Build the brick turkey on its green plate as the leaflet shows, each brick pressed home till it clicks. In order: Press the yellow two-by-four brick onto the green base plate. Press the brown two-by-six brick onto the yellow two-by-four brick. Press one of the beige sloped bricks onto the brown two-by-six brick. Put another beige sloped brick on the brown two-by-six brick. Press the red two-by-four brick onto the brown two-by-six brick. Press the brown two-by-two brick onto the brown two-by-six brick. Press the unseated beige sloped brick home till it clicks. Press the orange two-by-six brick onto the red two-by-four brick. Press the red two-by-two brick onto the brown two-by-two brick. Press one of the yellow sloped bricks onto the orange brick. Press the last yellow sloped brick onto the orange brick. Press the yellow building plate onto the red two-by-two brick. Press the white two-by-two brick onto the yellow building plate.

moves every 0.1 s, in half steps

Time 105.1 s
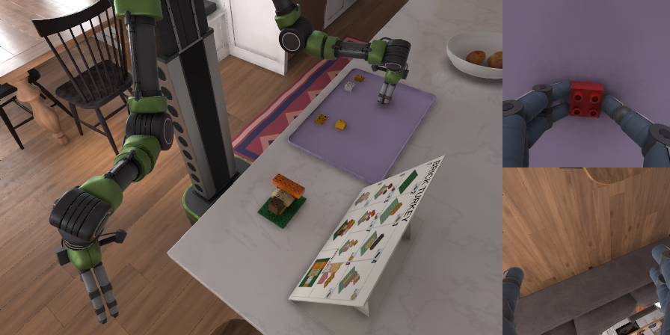C550 R403670309496588452569468436126t500425646i512574647m488574647e422646405 L615709499500600500559500580029t500523646i512477647m488477647e528654526

Lt500478489i500517493m500517493
Lt500479491i500516494m500516494
Lt500479491i500519493m500519493
L499490503t500480492
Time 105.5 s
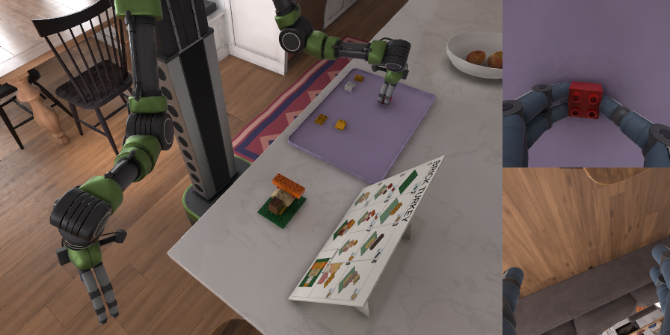C550 R403670309496588452569468436126t500425646i512574647m488574647e422646405 L615709499500600500559500580026t500520644i512477646m488477646e528654526

L498478501
L491458491500506500500
L477444479500514500500
L453440453500524500500
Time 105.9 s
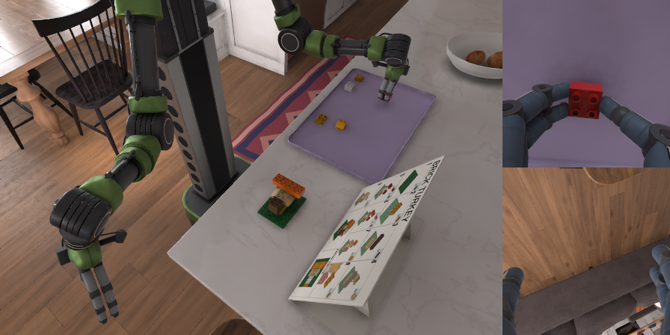C550 R403670309496588452569468436126t500425646i512574647m488574647e422646405 L613702497500600500563500578026t500520644i512477646m488477646e527655526

L430446431500532500500
L415456412500536500500
L408466407500538500500
L408474402498538501500
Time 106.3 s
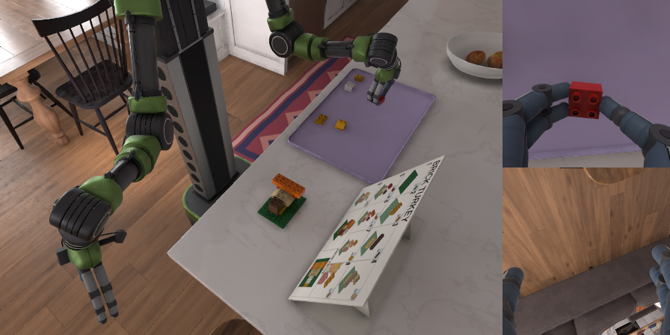C550 R403670309496588452569468436126t500425646i512574647m488574647e422646405 L601696484501600500576499565026t500520644i512477646m488477646e520657525

L407478405498538501500
L409480404498536501500
L407480405498536501500
L408480402498538501500
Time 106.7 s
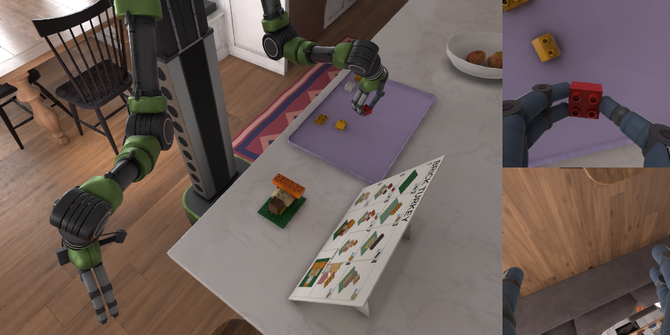C550 R403670309496588452569468436126t500425646i512574647m488574647e422646405 L583692465501600500590499544026t500520644i512477646m488477646e514658522

L406480403501538502500
L408480402501538502500
L406478403498536501500
L407480405498536501500
